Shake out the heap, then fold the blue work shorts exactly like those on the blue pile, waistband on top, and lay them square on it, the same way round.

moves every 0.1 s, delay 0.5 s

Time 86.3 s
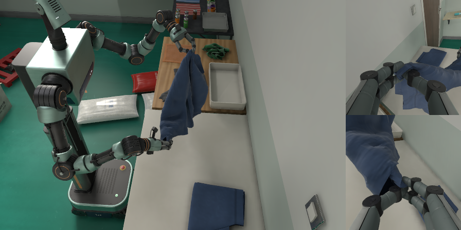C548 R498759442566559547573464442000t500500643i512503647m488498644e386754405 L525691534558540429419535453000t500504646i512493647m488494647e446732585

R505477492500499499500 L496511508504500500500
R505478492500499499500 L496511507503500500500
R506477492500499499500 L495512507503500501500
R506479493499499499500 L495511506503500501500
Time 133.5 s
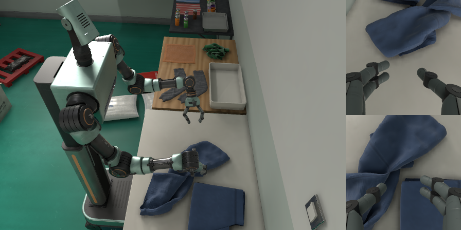C548 R531794425516593533599488489059t500461645i512538647m488537647e444757411 L535797511514582445401508487048t500533645i512468647m488467646e448757547

L497511493501490502500m500499500
L497512493501490503500
L497512492501490503500
L498514492502490502500
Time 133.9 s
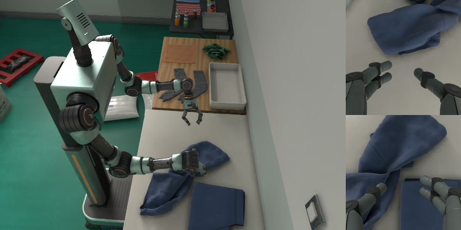C548 R531794425516593533599488489059t500461645i512538647m488537647e444757411 L534800510518583448403505474037t500527644i512473646m488472646e444759544

L498513492502491502500
L499513492501494501500
L501514492500497501500
L503516490
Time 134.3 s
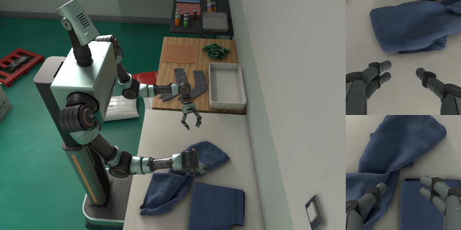C548 R531794425516593533599488489059t500461645i512538647m488537647e444757411 L533805507522585452408502461043t500531645i512471647m488470647e441760540

L505517490
L506517489
L507516489
L507516489
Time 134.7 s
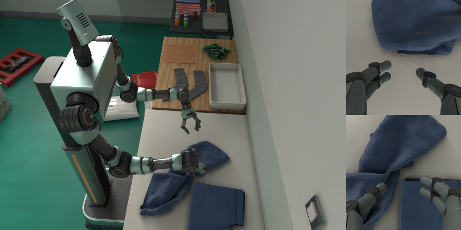C548 R531794425516593533599488489059t500461645i512538647m488537647e444757411 L533811504525587457414500450043t500531645i512471647m488470647e439761534

L506515490
L503509494
hold
L499499500
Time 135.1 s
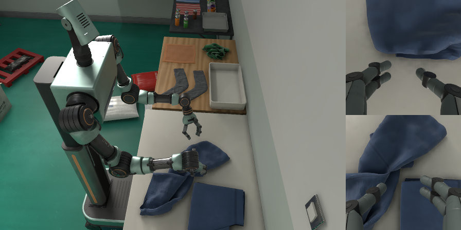C548 R531794425516593533599488489059t500461645i512538647m488537647e444757411 L535819499525587457414499449043t500531645i512471647m488470647e441760530

hold
hold
L499501500
L500503499
